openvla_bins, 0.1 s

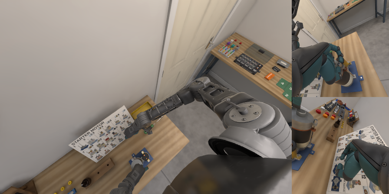R -96 273 816, 0 43 90, -88 43 -20, 5, tips 17 32 107, 18 62 108, 6 43 74, -10 40 66. L -32 463 698, 6 46 89, -59 73 -34, 1, tips 10 -35 105, 27 -58 108, 7 -45 69, -10 -42 62. Base. Camera 1027, 0 -43 -90

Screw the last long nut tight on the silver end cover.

128 128 128 128 128 128 14 128 128 128 128 128 128 128 128 128 128 128 128 128 128 128 128 128 128 14 131 129 128 126 128 128 128 128 128 128 128 128 128 128 128
